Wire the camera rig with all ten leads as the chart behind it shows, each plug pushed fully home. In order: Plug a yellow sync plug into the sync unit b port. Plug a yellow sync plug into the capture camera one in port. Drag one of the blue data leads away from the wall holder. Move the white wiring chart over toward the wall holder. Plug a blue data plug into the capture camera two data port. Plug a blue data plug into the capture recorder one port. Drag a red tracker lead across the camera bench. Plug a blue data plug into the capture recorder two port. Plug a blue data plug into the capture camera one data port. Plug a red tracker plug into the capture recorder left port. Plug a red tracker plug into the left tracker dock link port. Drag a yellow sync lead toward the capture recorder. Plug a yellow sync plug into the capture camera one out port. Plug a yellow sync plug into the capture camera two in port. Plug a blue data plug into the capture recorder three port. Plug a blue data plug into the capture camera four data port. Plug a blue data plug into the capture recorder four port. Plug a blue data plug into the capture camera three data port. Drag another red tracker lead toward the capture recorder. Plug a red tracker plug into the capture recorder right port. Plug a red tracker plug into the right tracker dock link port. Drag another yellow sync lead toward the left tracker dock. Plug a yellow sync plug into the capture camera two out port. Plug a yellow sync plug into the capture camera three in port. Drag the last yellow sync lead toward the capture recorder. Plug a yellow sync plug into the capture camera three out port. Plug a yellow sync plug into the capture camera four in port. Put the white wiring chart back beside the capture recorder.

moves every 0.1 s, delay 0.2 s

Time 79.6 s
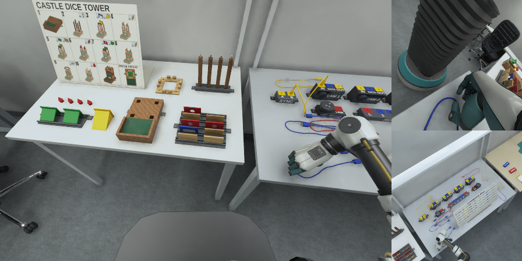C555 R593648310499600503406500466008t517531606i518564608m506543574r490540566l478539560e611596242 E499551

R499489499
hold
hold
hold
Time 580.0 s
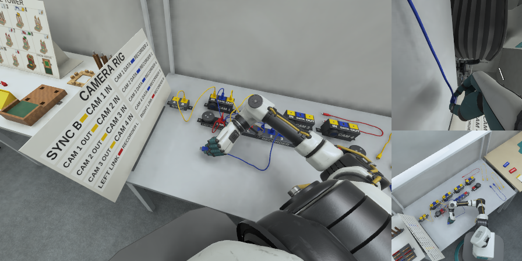C553 R516641337429568517469491405005t515533624i516559626m507545563r490543556l478542551e598594289 E471550

R507489504484527485500
R505490503486524486500
R504492503489519489500
R502494502492513493500
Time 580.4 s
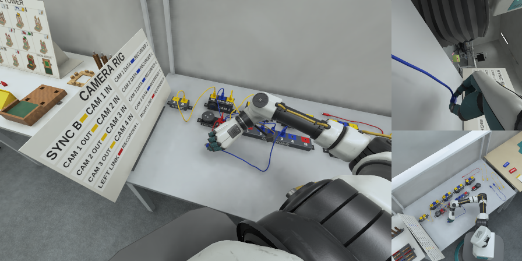C553 R520638339451585522437483425005t515533624i516560626m507545563r490543556l478542551e606578291 E471550

R501496501495508496500
hold
hold
hold
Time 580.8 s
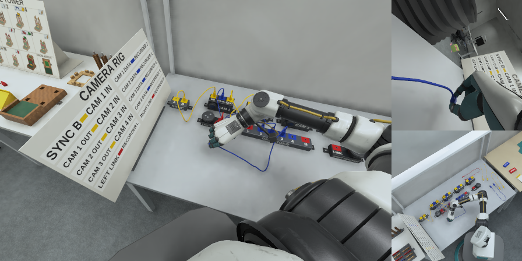C553 R521637340460589521426482435005t515533624i516560626m507545563r490543556l478542551e607572293 E471550

hold
B499499499
B496496497
B492491493
B488485489
B484480485
